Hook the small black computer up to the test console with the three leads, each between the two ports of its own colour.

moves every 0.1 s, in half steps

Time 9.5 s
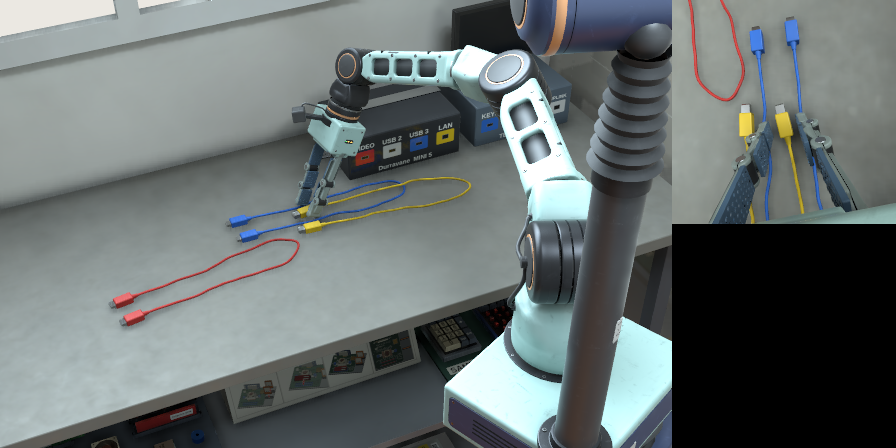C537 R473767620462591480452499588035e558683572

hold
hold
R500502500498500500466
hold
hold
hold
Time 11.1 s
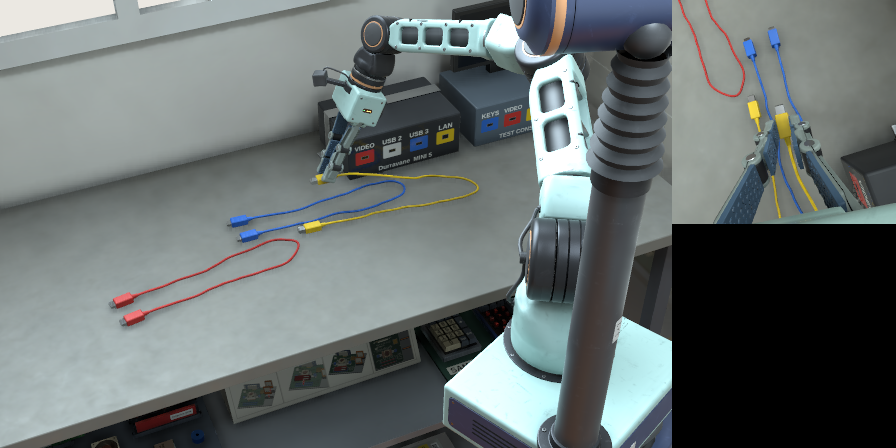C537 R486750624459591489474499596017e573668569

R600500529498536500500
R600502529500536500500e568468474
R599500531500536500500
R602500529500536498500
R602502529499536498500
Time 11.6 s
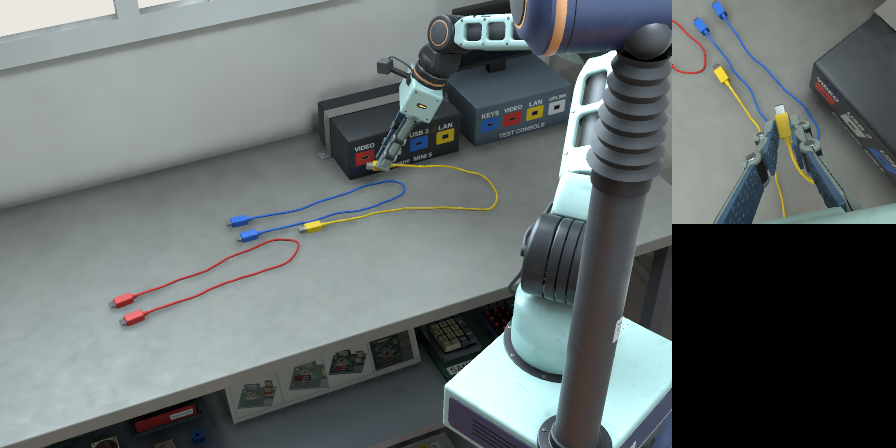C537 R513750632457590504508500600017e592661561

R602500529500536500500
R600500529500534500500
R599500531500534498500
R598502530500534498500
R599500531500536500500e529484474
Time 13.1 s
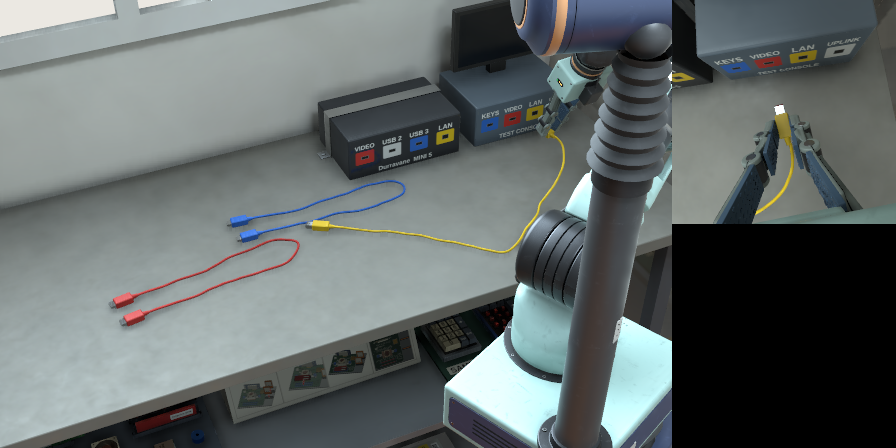C537 R596751656480591537589501546017e615660547

R527532558502522499500
R501528546500512498500
R493516529
R495506513
hold
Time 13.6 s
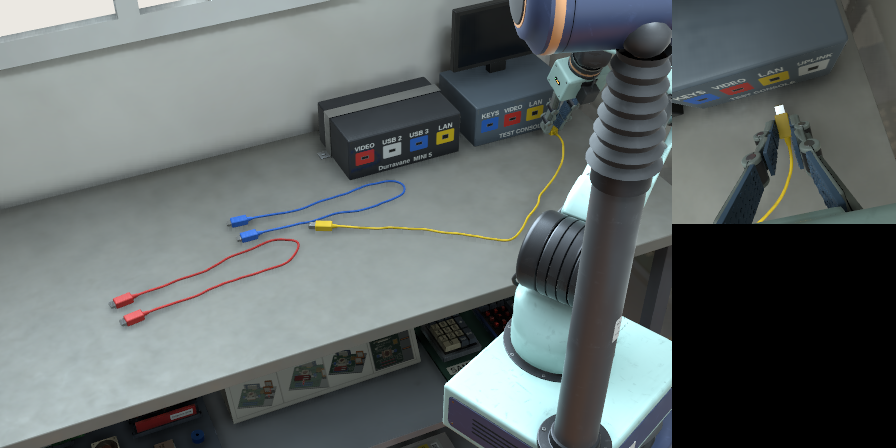C537 R598757667485591539593500536017e610669555

hold
R498500500
hold
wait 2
R498500500
hold
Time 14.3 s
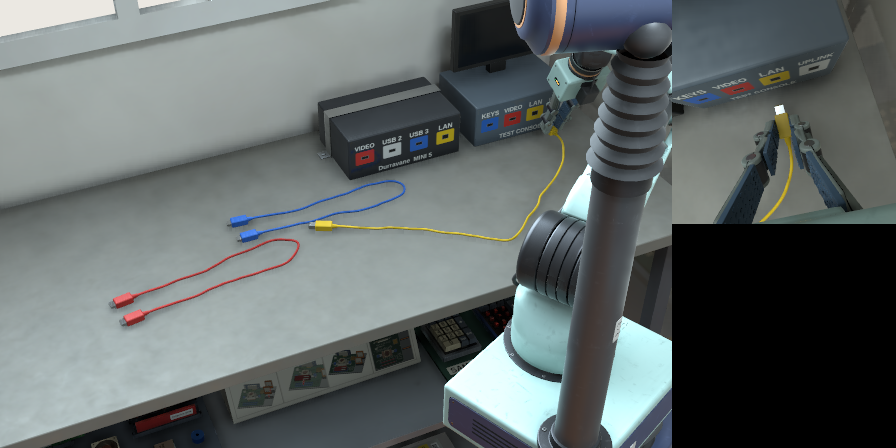C537 R598757667485591539593500537017e610668555

hold
hold
R497500514
R493498527
R489498534
R489498534502502500500
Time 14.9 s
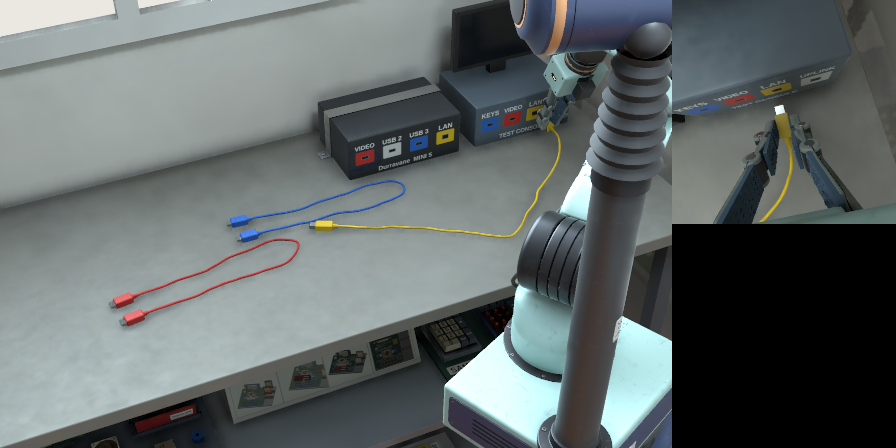C537 R597757671484591539593500537017e607673559

R491498529
R492498523
R493500519
R494500515
R495500511
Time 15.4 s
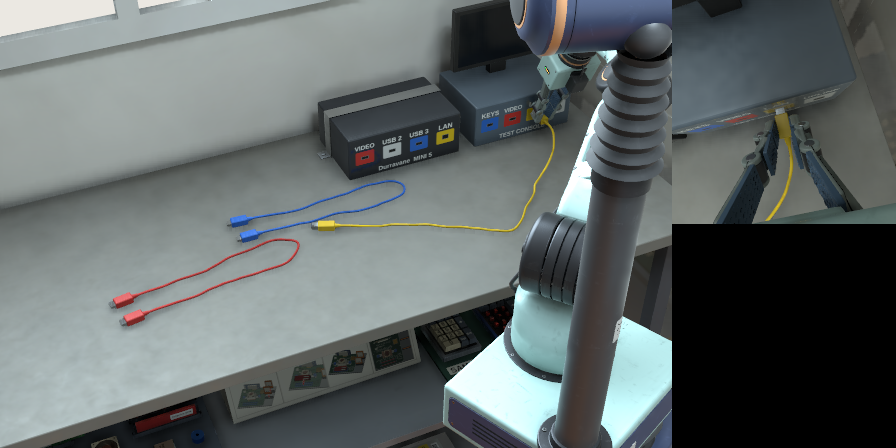C537 R595756677485591539593500536017e601678563

hold
hold
R495500513
R491500518
R490500522
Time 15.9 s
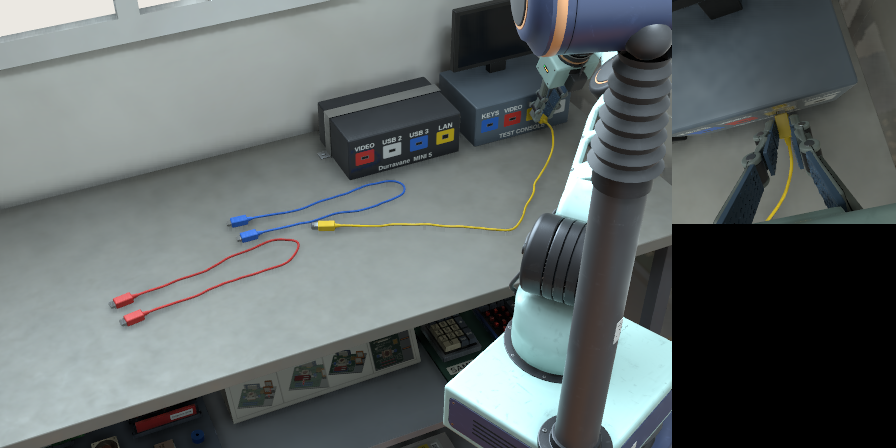C537 R595756678485591538593500536017e599681564

R490500524
R491500520
hold
R495500513
R496500507
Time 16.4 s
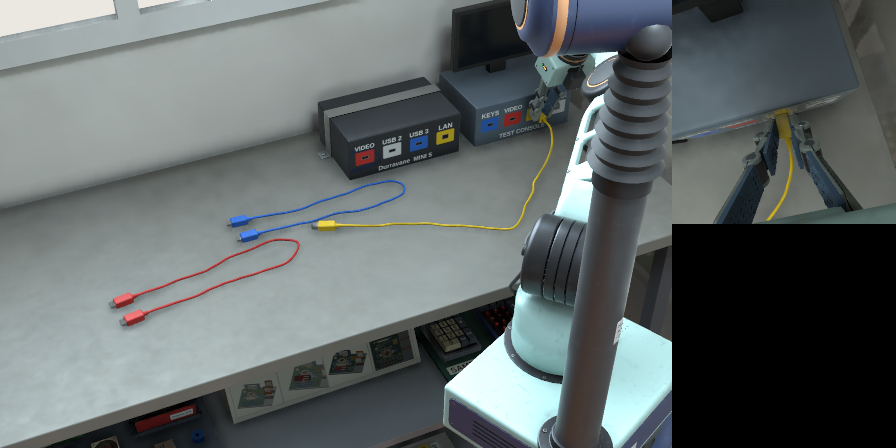C537 R595756678485591538593500536017e597682565

R500500502
R500500498
hold
hold
hold
hold
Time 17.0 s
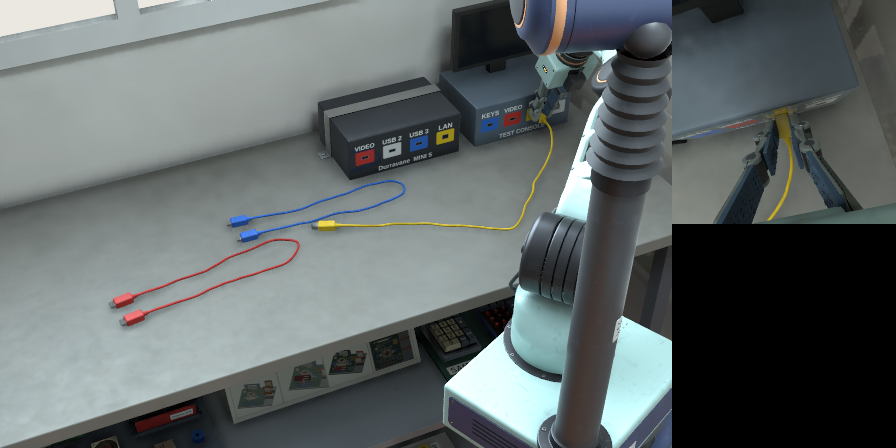C537 R595757678485590540593500536017e600679564

R500500498
R502498499
hold
hold
R502498499500500500517
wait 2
R500500498
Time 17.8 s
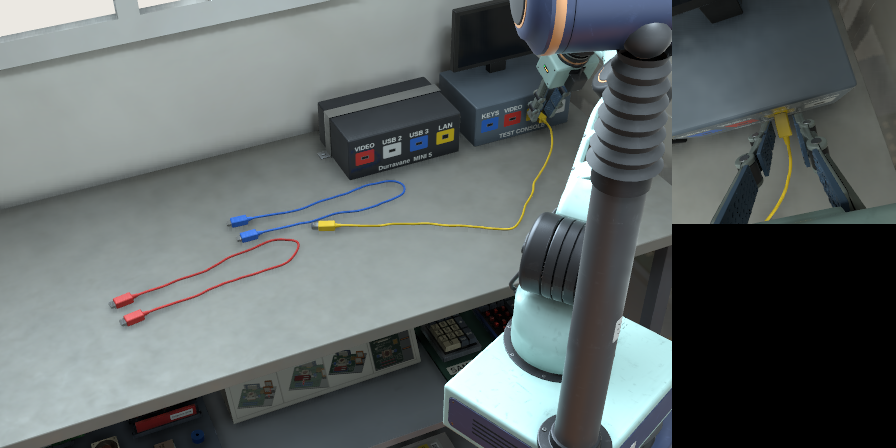C537 R595756678485590540593500536034e600679563

hold
hold
R501492496
R502476490
R510462478
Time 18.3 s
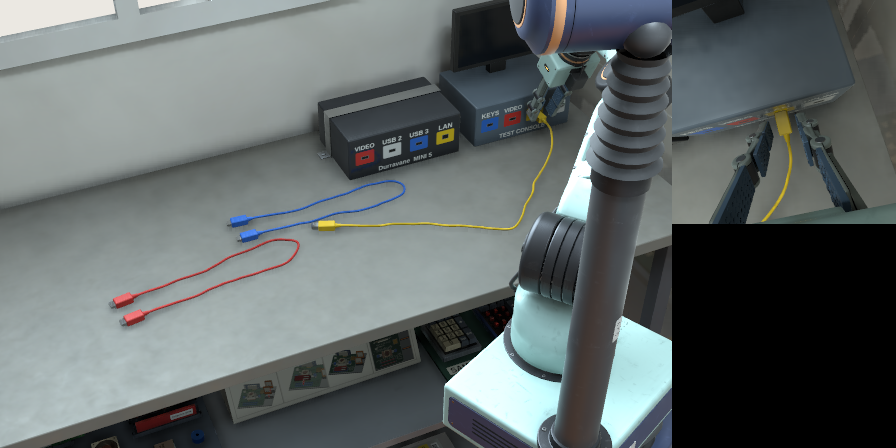C537 R595754677485590540593500536034e601677562

R516456461
R519462455
R515472463
R508486477
R502496490
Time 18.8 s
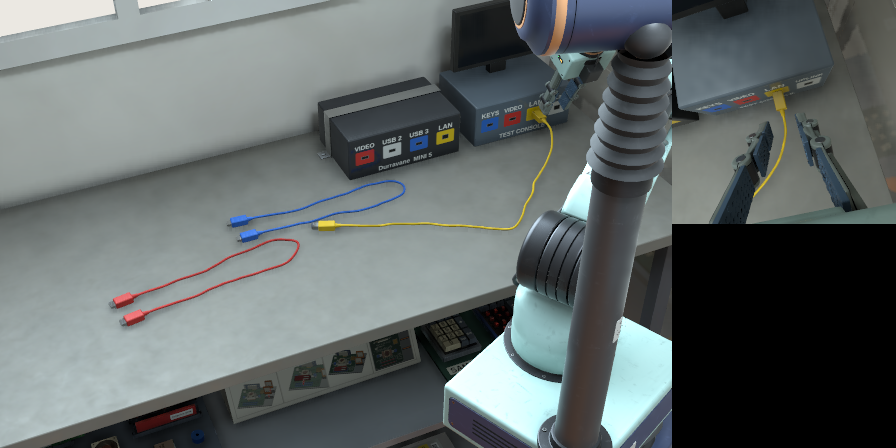C537 R599746668485590541593500536034e610664554

R500500498498500500500
hold
hold
hold
B500501500
B503505500
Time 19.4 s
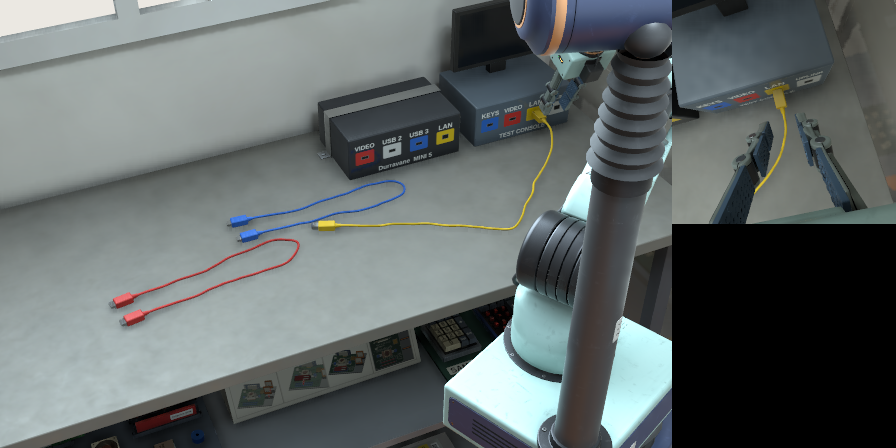C537 R599746667485591540593500536034e610664554

B506513500
B509520500
B510521500
B508516500
B503507500
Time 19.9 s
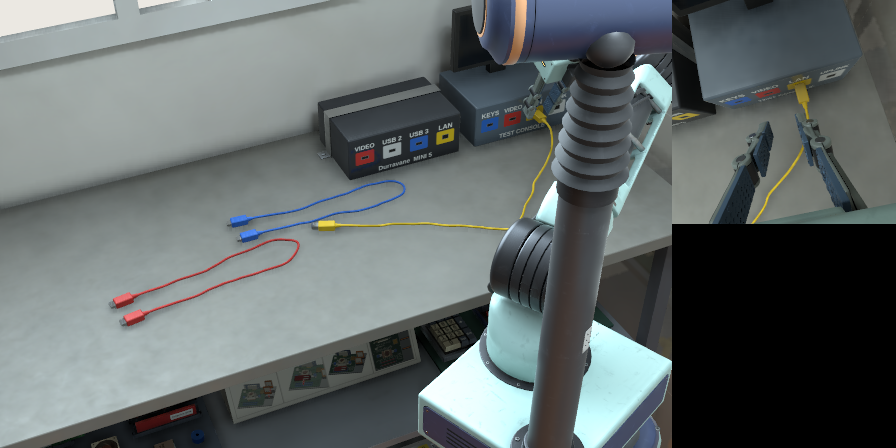C537 R589745664485591540593500536034e600664550

hold
hold
hold
hold
hold
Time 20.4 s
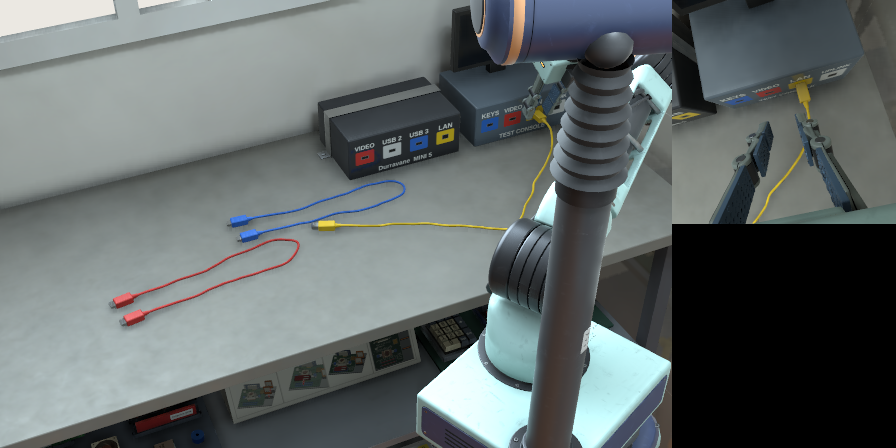C537 R590746664485591540593500536034e600664550

R482500489500494500500
R459502475500486500500
R435502461500478500500
R419504453500470500500
R410504447500468500500
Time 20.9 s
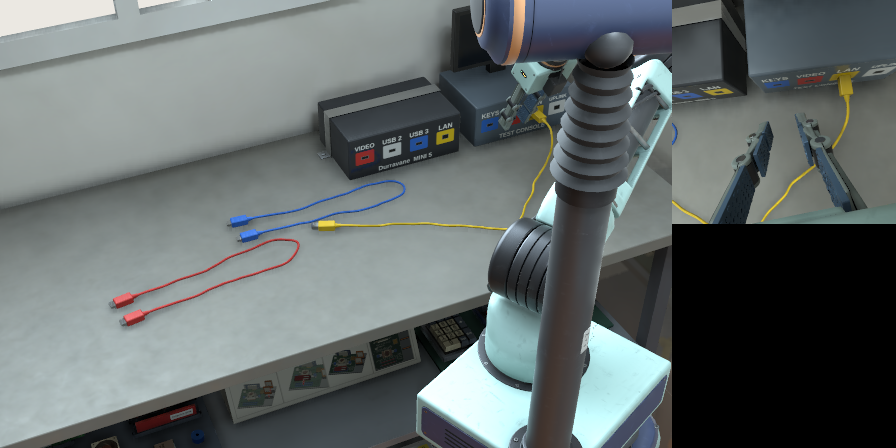C537 R574746655478590537585499553034e602660547

R405504443498466500500
R405502443498466501500
R403504443498464501500
R405504443500466502500e493486496
R403504443500466502500
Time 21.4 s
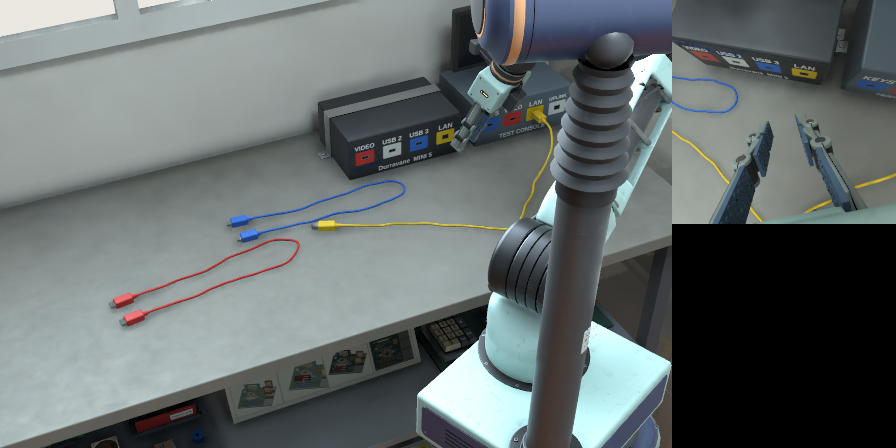C537 R548747640468591528564499576034e602655544

R405504441498466501500
R407504444498466500500
R403504443500464500500
R403504443500464502500
R405504443498466501500
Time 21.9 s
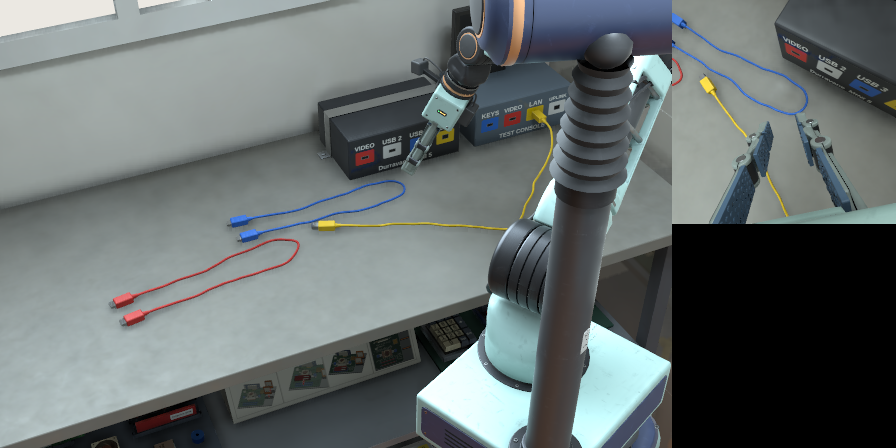C537 R522748625461591516536500593034e597654546

R405504443498466500500
R407504444500466500500
R407504444500466502500
R414508450500468502500
R419512453500472500500
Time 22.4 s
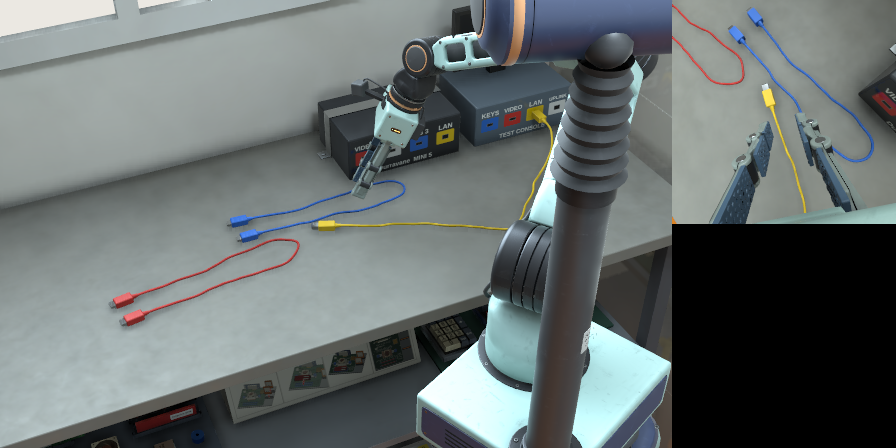C537 R496750610458591503506500600034e589656553

R442520469500480500500
R467526484500488502500
R488520497500494502500
hold
R500500500
hold
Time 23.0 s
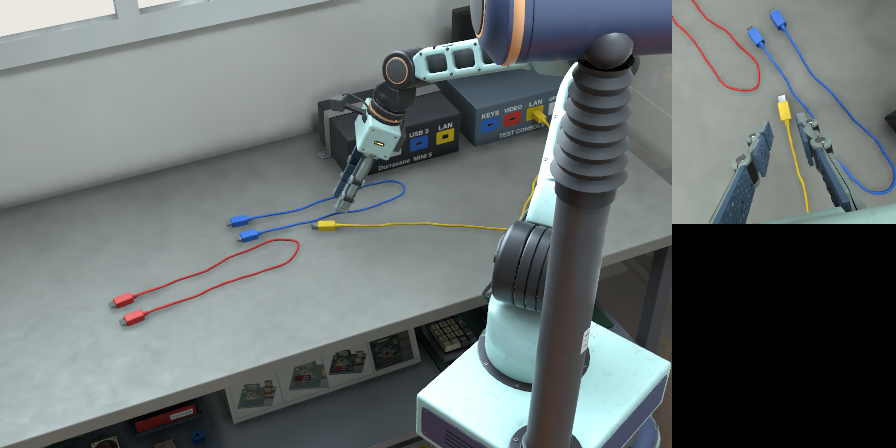C537 R490754607458591499498500600034e584660557

R500502500500502500497
R494516500
R486532499500504500500e481504510
R478548499500506500500
R472554497500506500500
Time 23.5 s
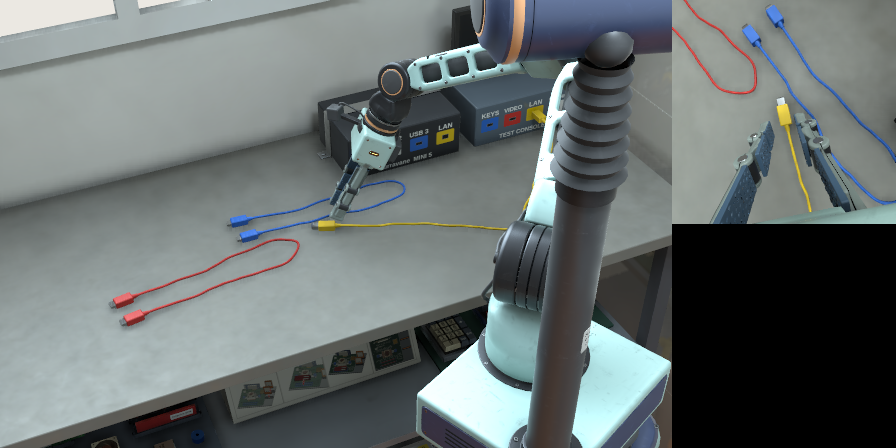C537 R487761607458591500500500600031e581662559

R478548499
R485534501
R494516500
hold
hold
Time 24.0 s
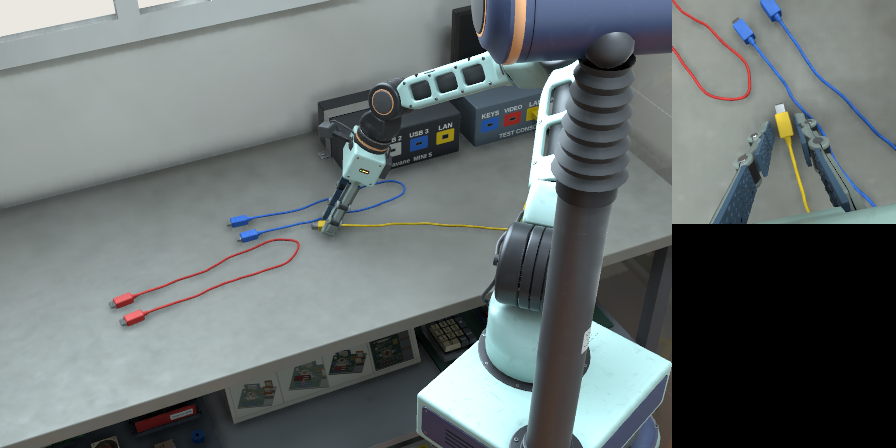C537 R483768607458591501502500600031e577665561

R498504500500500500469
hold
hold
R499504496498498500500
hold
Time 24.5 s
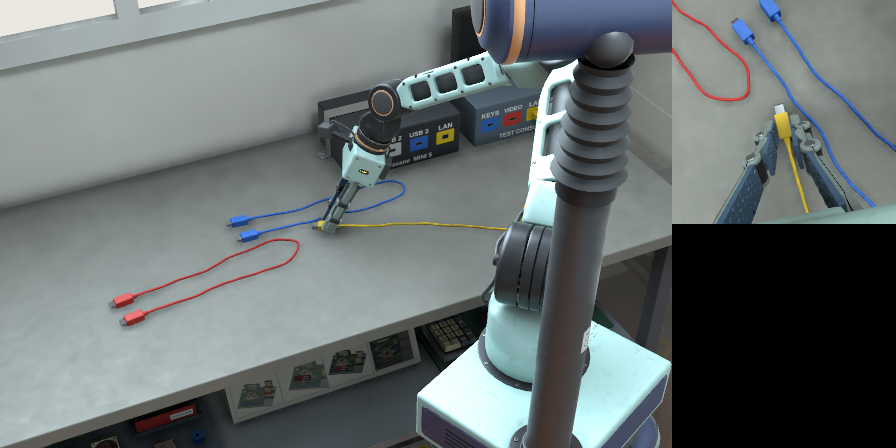C537 R483768607458591501502499600017e577665561

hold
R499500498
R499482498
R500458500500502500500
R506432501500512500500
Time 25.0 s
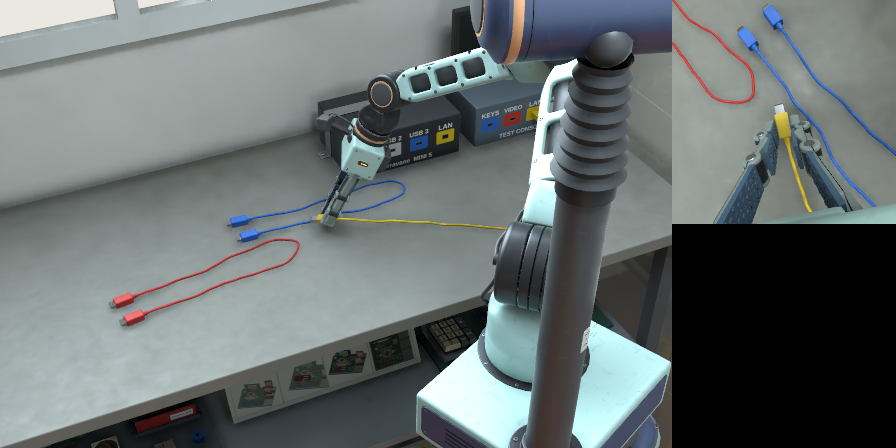C537 R483762607458591502504500600017e577663560

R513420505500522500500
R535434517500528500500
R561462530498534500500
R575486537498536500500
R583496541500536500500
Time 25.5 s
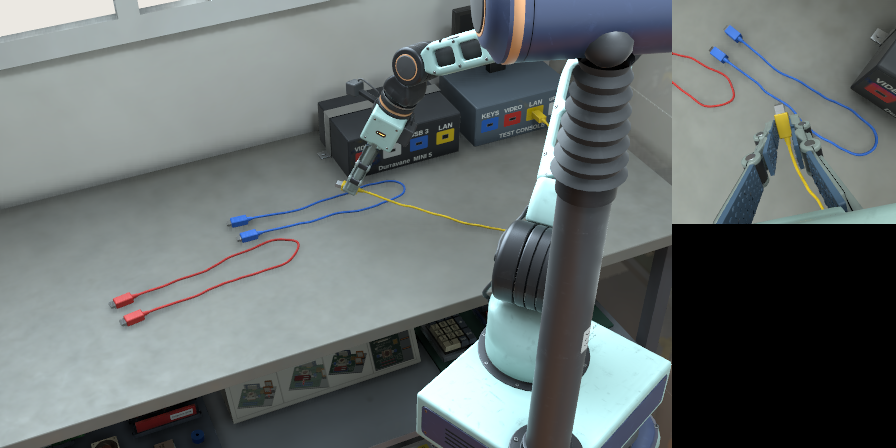C537 R497750614460591514533500594017e583650552

R585502540500536500500
R586502542500538500500
R584502542500536498500
R583502541500536498500
R583500541500536498500
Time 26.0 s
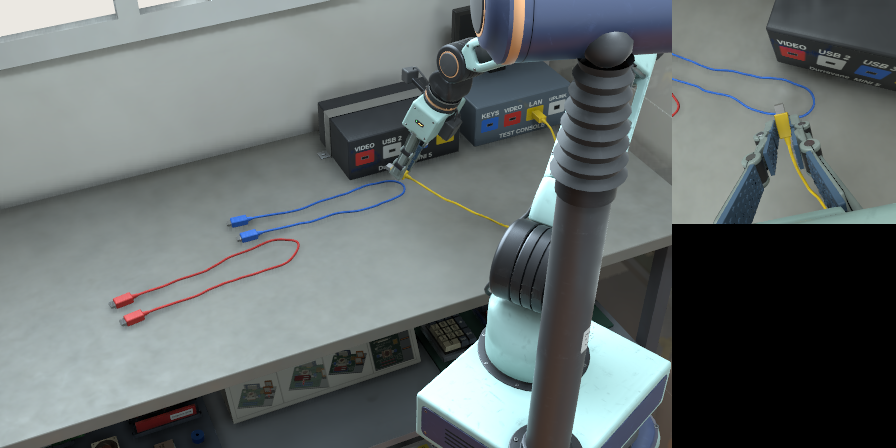C537 R521751624467591526563500578017e589645545

R585502540500536498500e502480482
R585502540502536500500e499482485
R583502539500536500500e500488490
R584502544500538498500e507500496
R579506546500536498500e512512503
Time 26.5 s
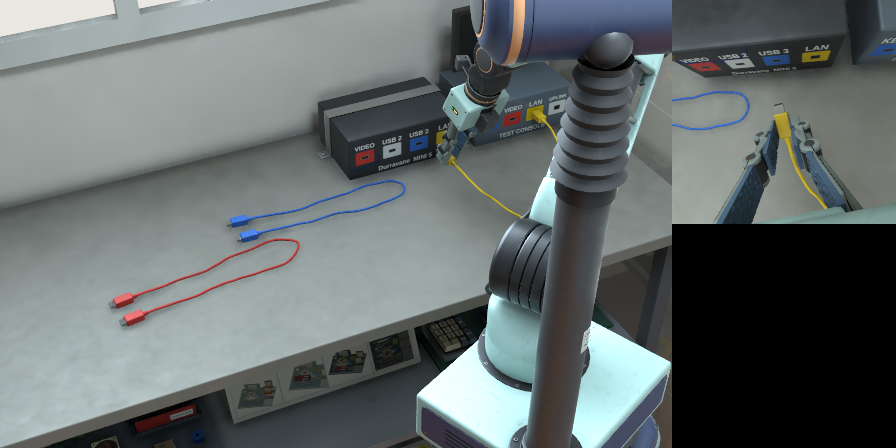C537 R544751636478591536586500552017e591642542

R556518555500532498500e505530520
R533528566500526498500e500548535
R506530557502518499500e495550536
R495522538502510500500e496538526
R493512519e497520514
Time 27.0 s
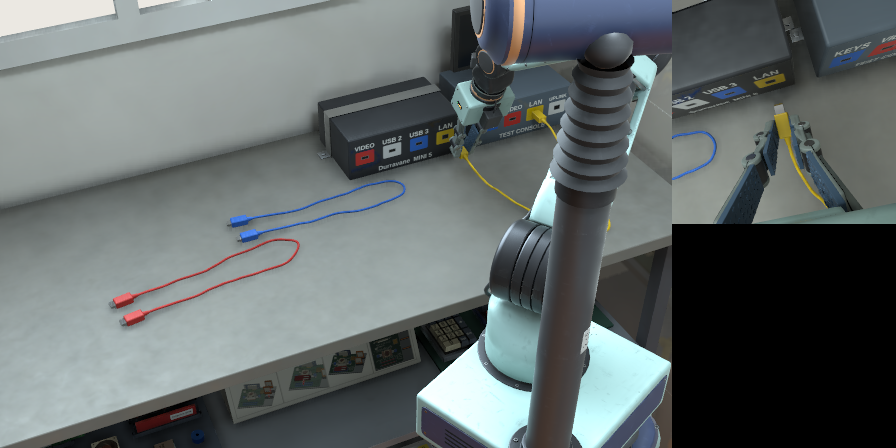C537 R550757649485591539593500536017e592653549

Re499506506
hold
hold
R496498507496500499500
R492498515490498498500
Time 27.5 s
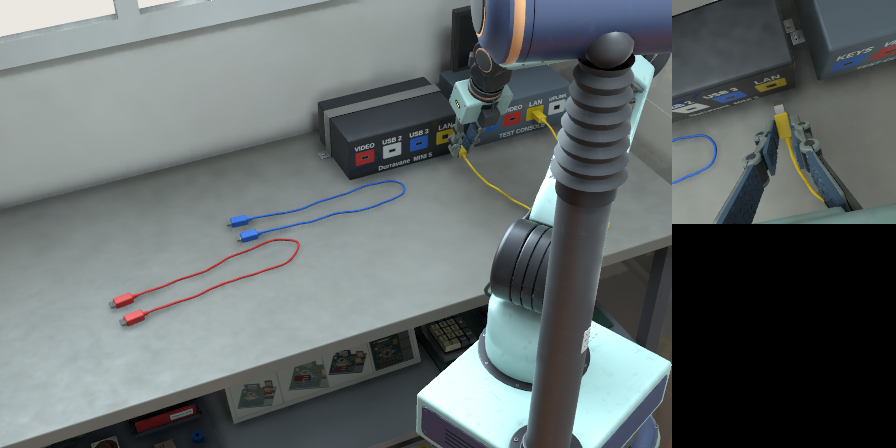C537 R549757650485591538593501536017e591655551

R491500518488498497500
R491500518488500497500
R489498518489500495500
R489498518491498496500
R491500518494498499500
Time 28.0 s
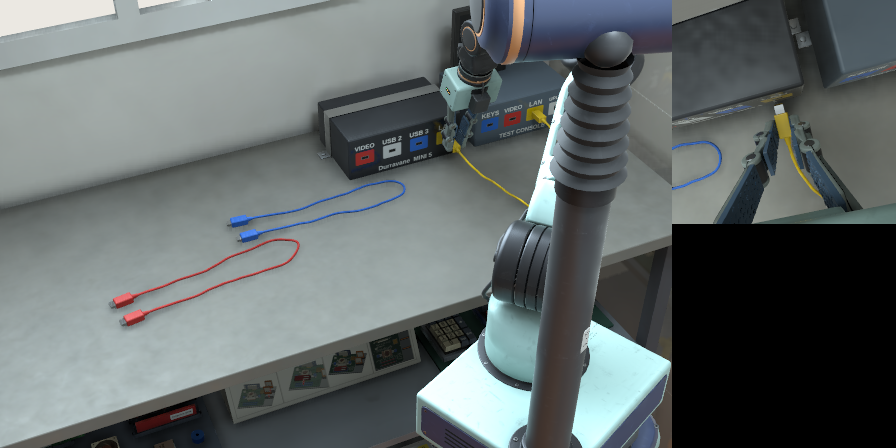C537 R546757655487595527593502537017e585662557

R493500519498500501500
R494500517
R494500517
hold
R496500507
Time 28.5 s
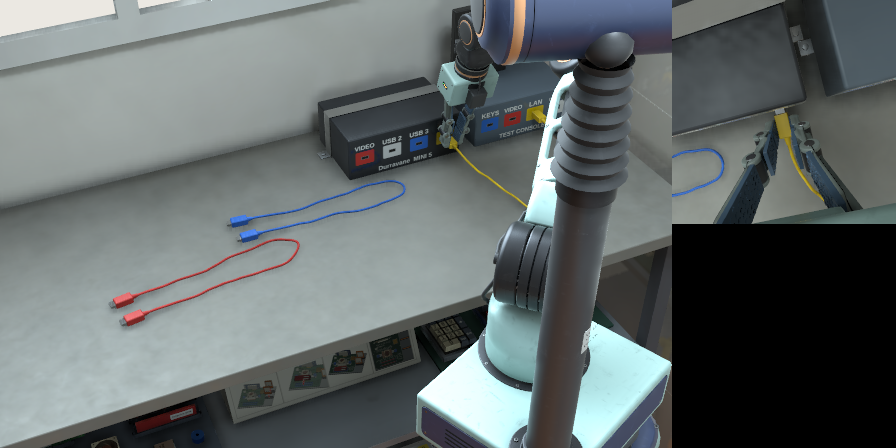C537 R545757658487596526593503537017e582667560

hold
hold
R495500511
R491500518
R490500522
R490500522
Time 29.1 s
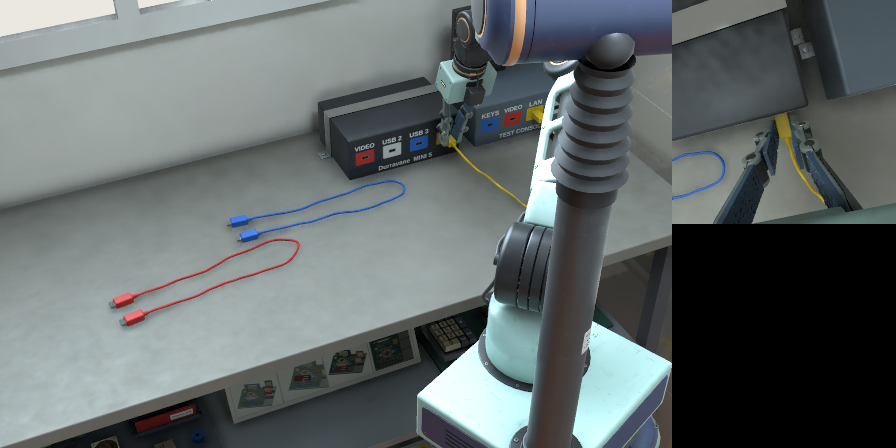C537 R545757660487596525593503537017e580668561

R491500518
R492502517
R495502511
R497502505
R500502502
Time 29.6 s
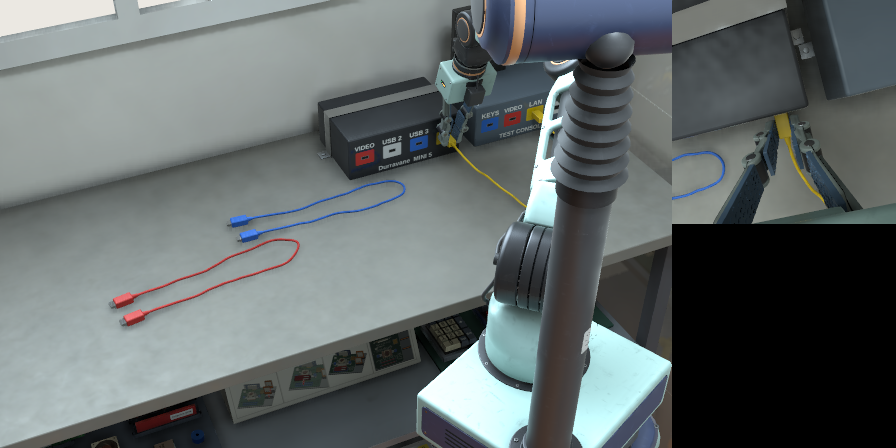C537 R545757660487596526593503537017e580668561

R500500498
hold
R500500498
hold
hold
R497500505
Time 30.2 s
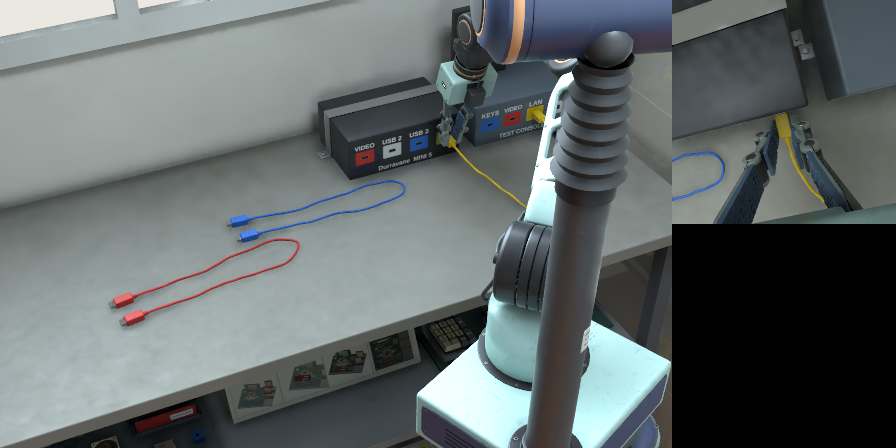C537 R545757660487595527593503537017e582667560

R495500511
R492500517
R491500520
R491500520500500500500
R490498522498500500500
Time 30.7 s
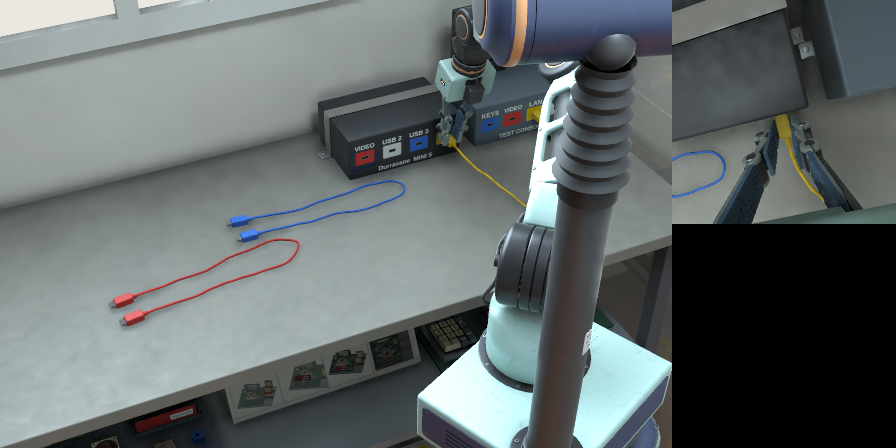C537 R545757660488597523593503537017e579670562

R491498520498500500500
R491500520504500501500
R493504519515502506500
R493506519524502510500
R491504518520500509500
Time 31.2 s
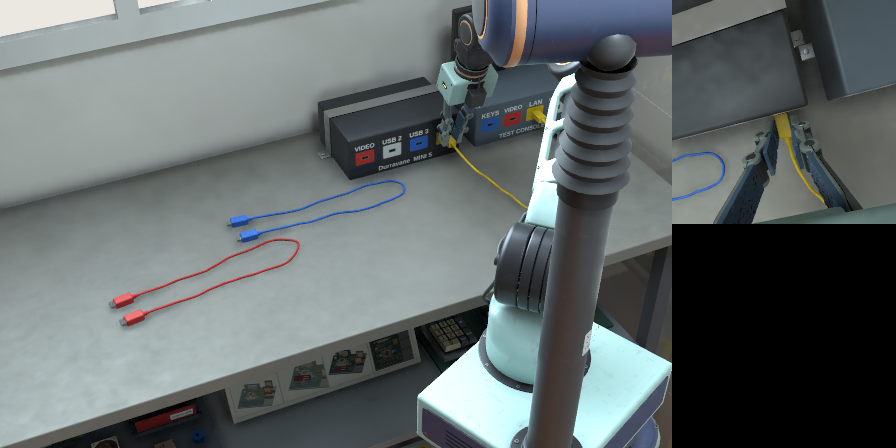C537 R545757659485595529593503537017e582668561

R491502520509500504500
R490500522502500500500
R490498522498500500500
R490500522500500500500
R491500518
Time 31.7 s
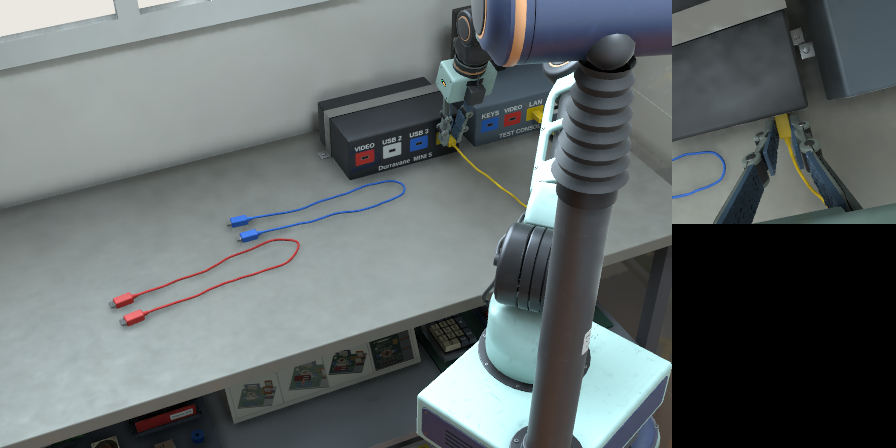C537 R545757660487596525593503537017e580669562

R493500513
R496502507
R498500501504500501500
R500500500
hold
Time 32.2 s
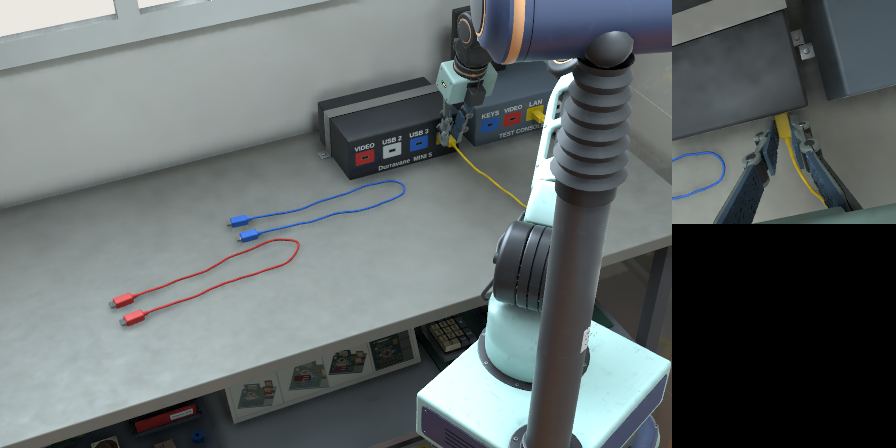C537 R545757660486596526593503537017e581668561

R500500500
hold
hold
R500500500500500500517
hold
hold
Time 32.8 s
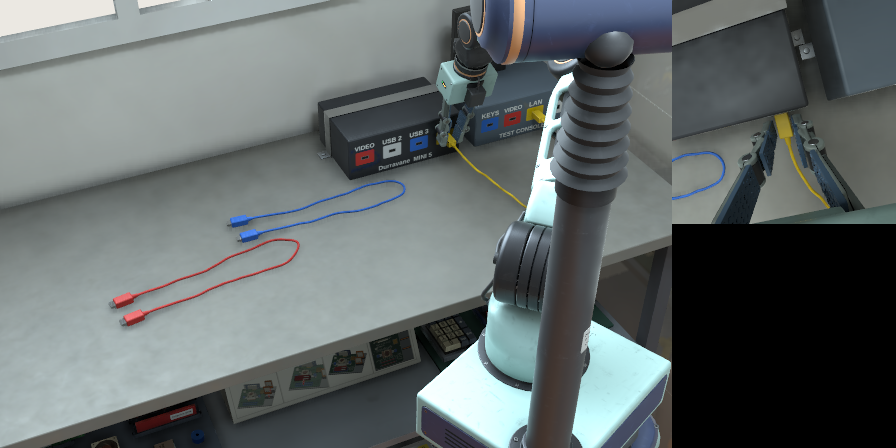C537 R545757660486595526593503537030e582668561

hold
R500500500
hold
R501490496
R504470491
R509454473500496500500
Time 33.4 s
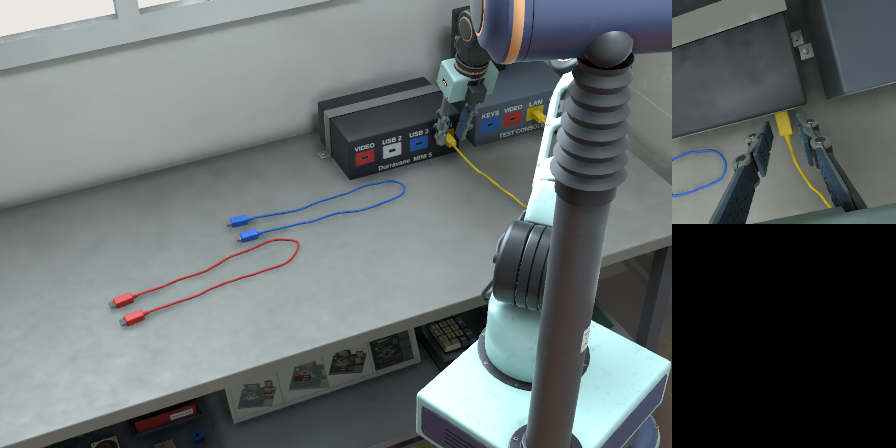C537 R545754659486595527593503537034e583665560

R509450447502490500500
R489460437502480500500
R452478445502470500500
R419496459501464502500
R411504468501464502500
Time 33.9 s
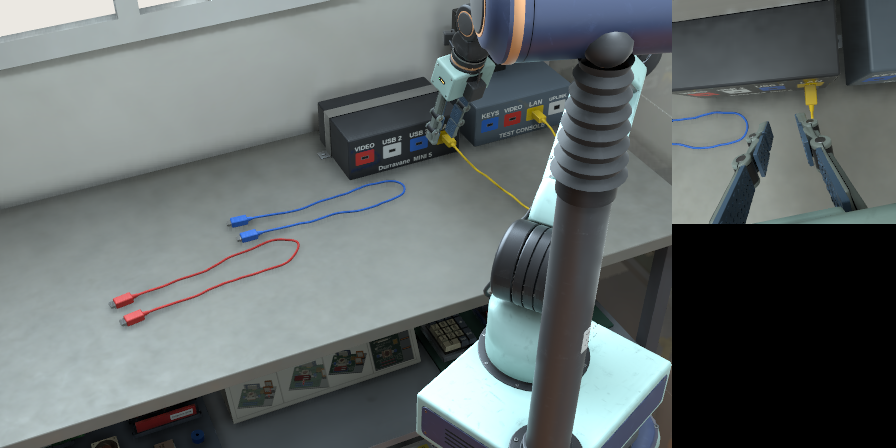C537 R537746645480595526583502556034e589655552

R409504469501464502500
R411504470503464503500
R407504469503462503500
R410504471501464502500
R408504471501462502500e468516519
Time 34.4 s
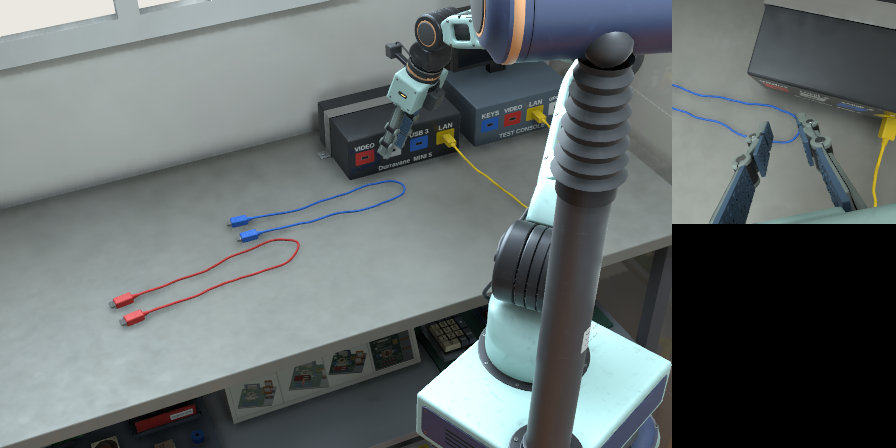C537 R514747638472594521562501579034e584658556

R408504471503462505500
R411504470501464504500
R411504470501464502500
R408502471501464502500
R409504469501464504500
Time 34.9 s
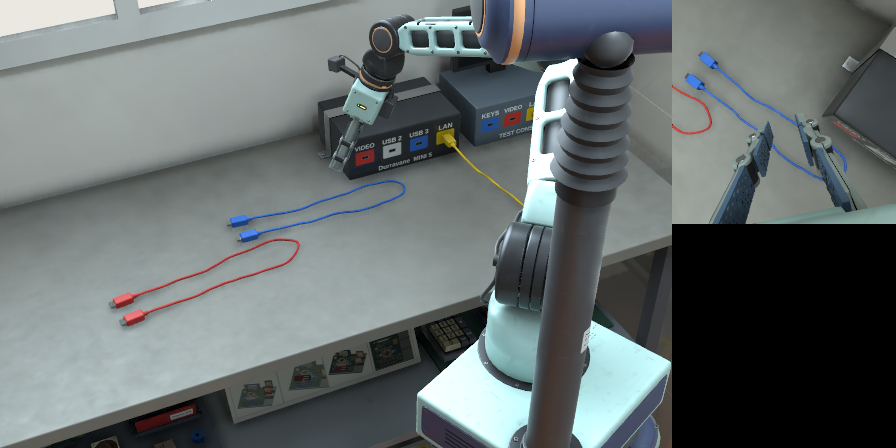C537 R487748629464593510528501596034e573664562

R411504470501464504500
R411504470501464504500
R411502470501464504500
R409504469501464504500
R412506472501464502500e418518506
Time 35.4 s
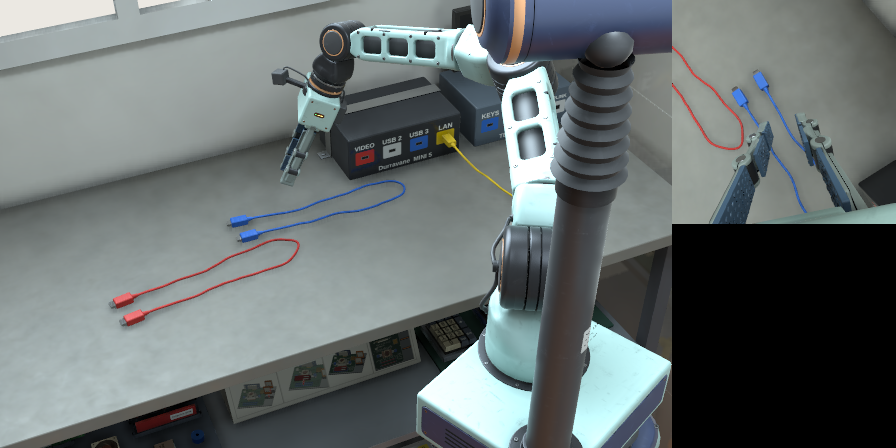C537 R462749621459591497493501600034e557673567

R420510474501468502500e417514502
R435516480501474502500
R460526486500482502500
R481522495500492502500e475514500
R494512499
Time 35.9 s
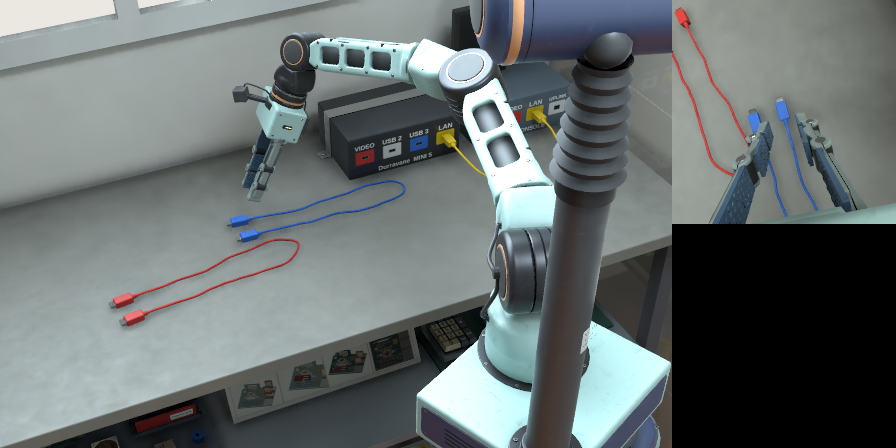C537 R447754617460591488472500596034e541679567

hold
R502500500500500500500
R500500500
hold
hold
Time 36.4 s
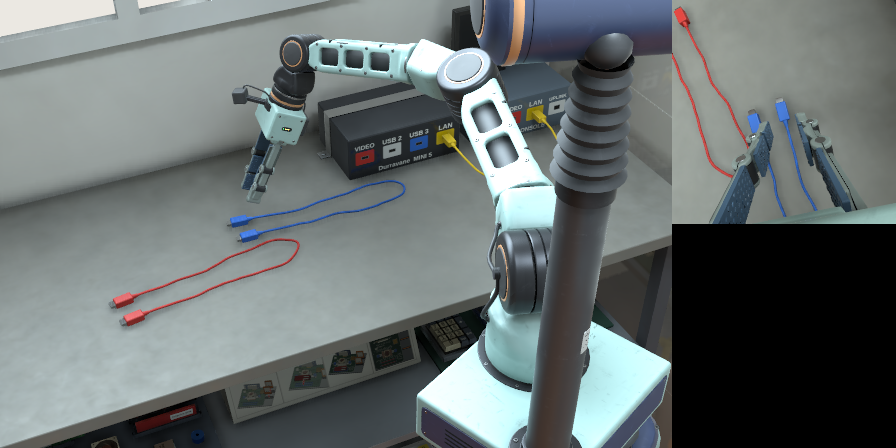C537 R447754616459591488472500596034e541679567

R495516497500498500500
R485534494
R478550490500496500500
R476554490e472518497
R480548491e474510496
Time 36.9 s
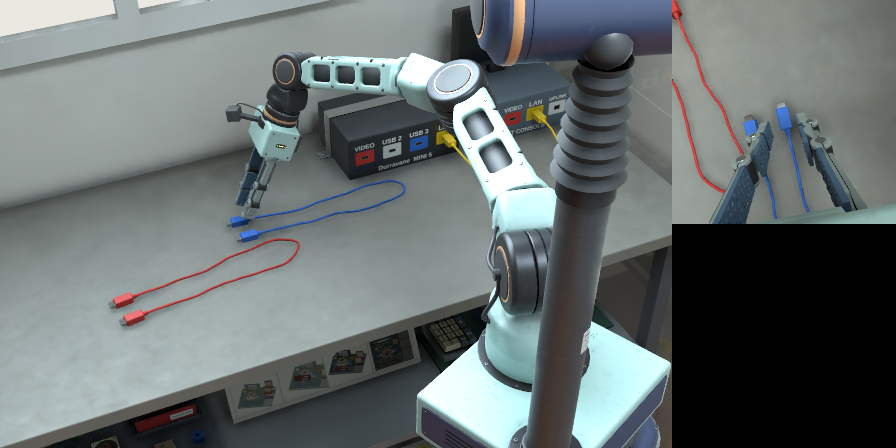C537 R443764614460591487470501595034e536683567

R486532497502500500500e484512500
R494518499
R498506500
hold
hold
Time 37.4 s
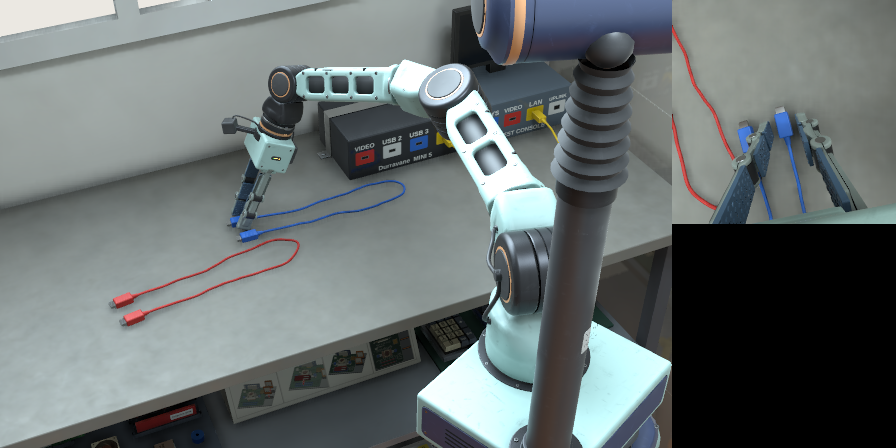C537 R441768614459591488470499595034e534685567

R498504500500500500490
R498504500500500500490
R500504498498500500467
R500502500
R500502498
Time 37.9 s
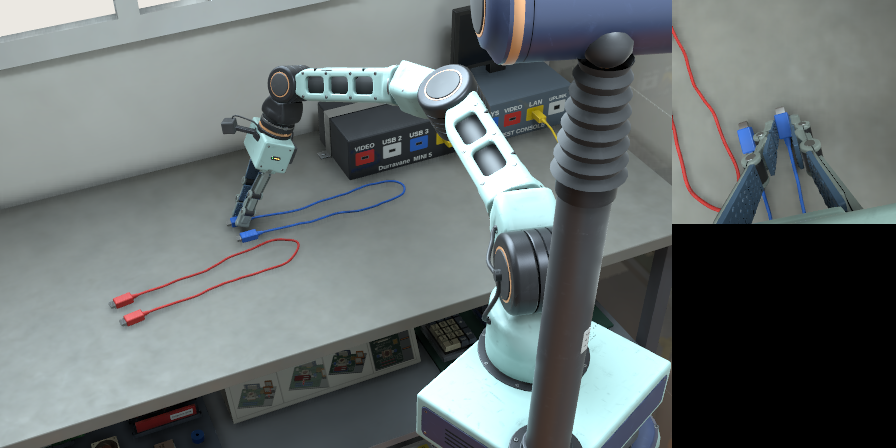C537 R441768614460591487470500595017e534685567

hold
R500498498
R500480498
R502456500500502500500
R507430504500510500500
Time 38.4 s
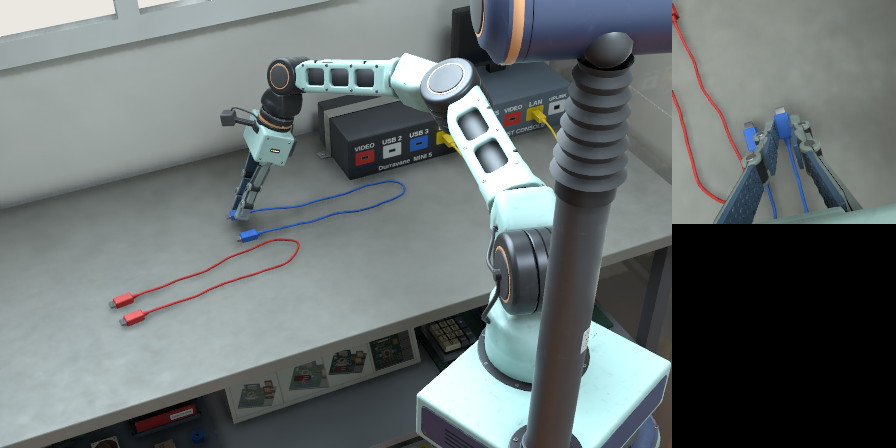C537 R441762614459591488471500596017e535682567

R519418507500518500500
R552434515500524500500
R584464525500530500500
R603488532498532500500
R603498532498532500500
